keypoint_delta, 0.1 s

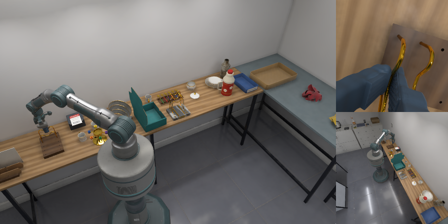R -916 1392 1307, 1 100 0, 48 0 -88, 4. Base. Camera 2283, -1 68 73, 100 1 0

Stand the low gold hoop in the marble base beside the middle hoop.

R500494500502500497498500505 B500500500
